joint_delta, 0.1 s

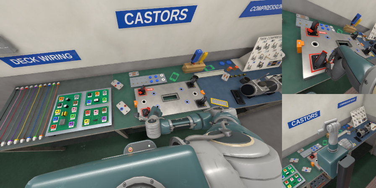R joints 26 47 -90 132 -14 -102 127, 315 -118 67, 18 11 -98, 78 -62 7, 0, tips 17 35 106, 19 57 108, 7 43 71, -10 40 64, -21 40 58. Torso joints 793. Base. Head -10 60. Camera 117 -15 718, 49 -9 -87, -17 -98 0

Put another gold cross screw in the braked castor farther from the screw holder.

R493497499483494514504499t500501499i500499500m500500501r500500500l500500500 B500500500 E501500
